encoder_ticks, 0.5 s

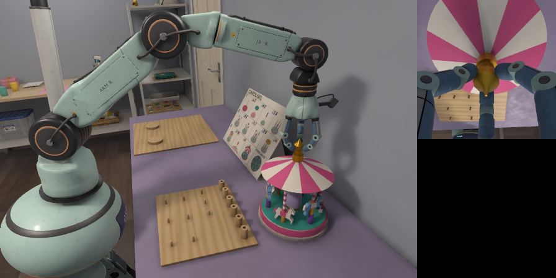R joints 13 42 59 1 73 110, 614 -141 263, 0 0 -100, -55 -83 0, 23, tips 0 -20 147, 17 9 146, -17 10 146. Torso joints 304. Base. Camera 198 -738 616, 22 88 -42, 96 -27 -5
2196,2527,2718,2064,2883,3303,23,0,-20,147,17,9,146,-17,10,146,304,0,0,2048

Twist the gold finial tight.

2196,2528,2718,2062,2882,3482,8,0,-1,138,-5,-1,134,2,-5,134,304,0,0,2048
